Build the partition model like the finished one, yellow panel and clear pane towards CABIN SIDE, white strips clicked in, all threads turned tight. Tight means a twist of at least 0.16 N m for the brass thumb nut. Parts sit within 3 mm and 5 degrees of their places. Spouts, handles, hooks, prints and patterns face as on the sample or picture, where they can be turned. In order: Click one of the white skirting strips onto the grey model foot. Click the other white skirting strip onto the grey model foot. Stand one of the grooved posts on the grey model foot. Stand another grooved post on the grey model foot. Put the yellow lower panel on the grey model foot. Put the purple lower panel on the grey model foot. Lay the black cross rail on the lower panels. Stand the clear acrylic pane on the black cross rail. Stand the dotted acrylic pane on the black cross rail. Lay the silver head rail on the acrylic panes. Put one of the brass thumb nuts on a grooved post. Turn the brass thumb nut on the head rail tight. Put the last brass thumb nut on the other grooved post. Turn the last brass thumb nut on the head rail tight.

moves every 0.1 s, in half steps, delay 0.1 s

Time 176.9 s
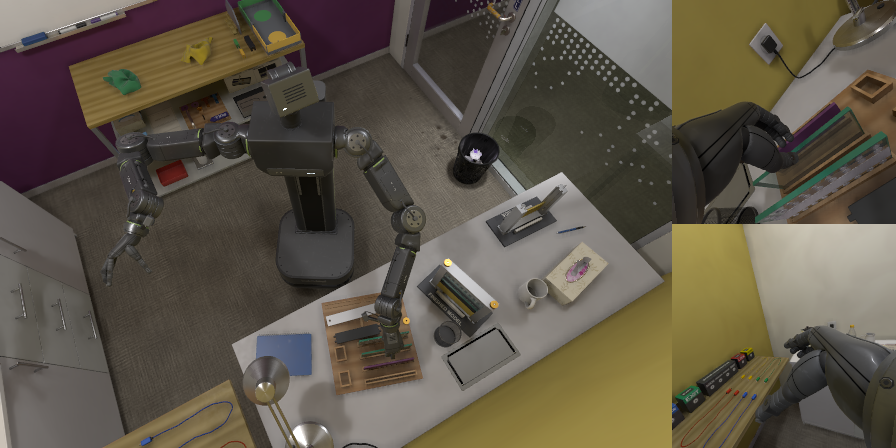C564 R355749332524553419414473457081t513490603i518589604m503590605r489590602l476588586e332755443 L537853297503600495483505598015t513474605i520448605m505447605r492466555l482468550e555792393

hold
hold
L502498501
hold
B501500500
B508502500
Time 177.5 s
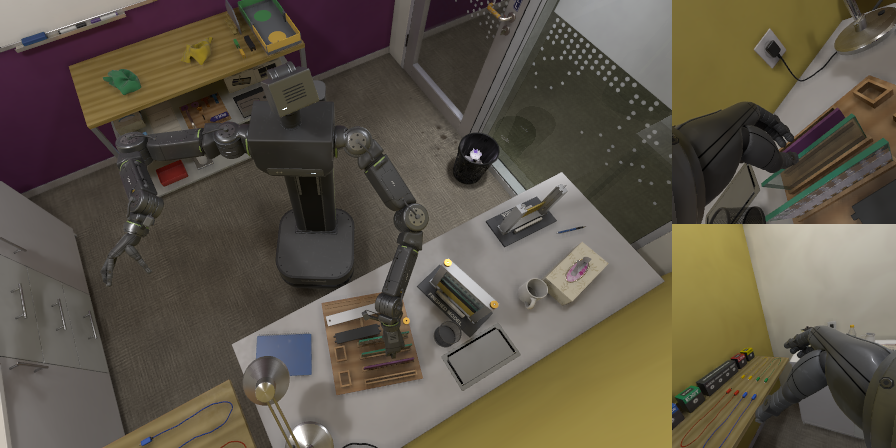C564 R354749332524553419414473457081t513490603i518589604m503590605r489590602l476588586e332755443 L538849298502600495483505598015t513474605i520448606m505447605r492466555l483468550e557790393

B519505500
B528507500
B530507500
B522505500
hold
